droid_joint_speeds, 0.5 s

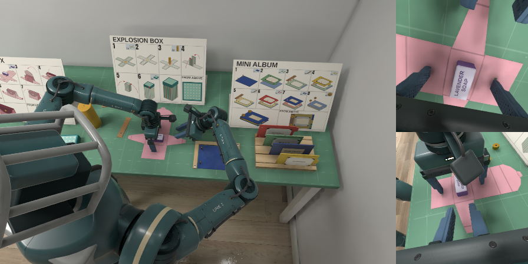R joints 62 27 -69 71 -70 74 -77, 493 -23 76, -25 71 -66, 94 33 0, 26. L joints 86 22 -109 90 -94 70 -1, 460 75 17, 0 2 -100, -94 -33 0, 110. Torso joints 384. Base. Camera -4 -377 1056, 46 24 -85, 43 -90 -3

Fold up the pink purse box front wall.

[0.00, 0.00, 0.00, 0.00, 0.00, 0.00, 0.00, 0.76, 0.10, 0.05, 0.05, 0.14, 0.06, 0.08, -0.44, 0.00, 0.000, 0.000, 0.000, 0.000]
